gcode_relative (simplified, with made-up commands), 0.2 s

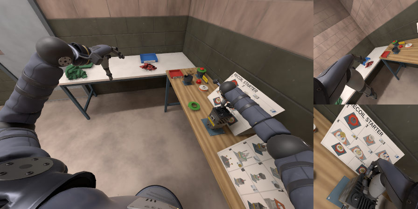R 705 -290 1030, 0 0 -100, 52 -85 0, 6, tips 17 32 107, 18 62 108, 7 43 74, -10 40 66, -21 40 58. L 518 330 1325, 47 -5 -88, -88 8 -47, 96, tips 15 13 123, 24 -106 124, 6 -106 126, -10 -40 66, -22 -39 60. Base. Camera 128 22 1555, 66 19 -72, 27 -96 0

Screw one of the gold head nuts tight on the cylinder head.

T1 G91 G1 X0.7 Y-0.5 Z0.0 A0.0 B0.1 C7.7 S6.1
